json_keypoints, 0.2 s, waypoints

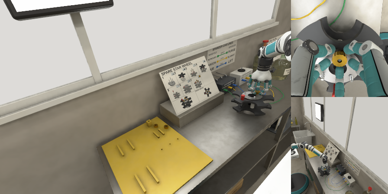R 470 -578 952, 0 0 -100, -42 91 0, 37, tips 0 -27 146, 25 -8 146, 15 21 146, -16 22 146, -26 -8 147. Base. Camera 105 424 1489, 78 -39 -48, -52 -84 -16
{"arm": {"points": [469.9, -577.8, 1071.7, 482.3, -603.7, 951.7, 458.5, -551.5, 951.7], "thumb": [0.0, -26.9, 146.5], "index": [25.3, -8.2, 146.3], "middle": [15.4, 21.2, 146.3], "ring": [-15.6, 21.9, 146.5], "little": [-25.7, -8.1, 146.9]}, "base": [0.0, 0.0, 0.000]}

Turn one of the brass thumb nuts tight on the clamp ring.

{"arm": {"points": [470.2, -578.3, 1072.3, 480.2, -600.7, 952.3, 461.0, -555.4, 952.3], "thumb": [0.0, -21.9, 146.5], "index": [21.3, -7.2, 146.3], "middle": [12.4, 17.2, 146.3], "ring": [-12.6, 17.9, 146.5], "little": [-19.7, -6.1, 145.9]}, "base": [0.0, -0.1, 0.000]}
